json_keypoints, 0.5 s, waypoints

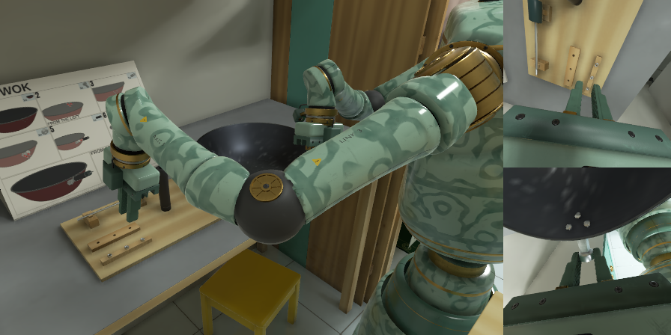R 310 162 101, -16 30 -94, -30 -92 -25, 22. L 547 485 103, 21 7 -98, -97 16 -19, 17. Base. Camera 24 830 537, 49 -71 -50, -82 -57 1
{"right": {"points": [329.0, 125.0, 214.0, 316.6, 181.1, 106.5, 303.9, 142.0, 95.9]}, "left": {"points": [522.3, 476.1, 220.0, 529.2, 487.9, 99.4, 564.7, 481.8, 106.4]}, "base": [0.0, 0.0, 0.000]}

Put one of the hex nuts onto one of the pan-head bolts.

{"right": {"points": [328.5, 124.9, 214.1, 313.1, 170.6, 103.8, 307.1, 152.2, 98.8]}, "left": {"points": [545.6, 474.0, 176.5, 528.6, 478.9, 56.4, 564.4, 470.6, 56.6]}, "base": [0.0, 0.0, -0.001]}
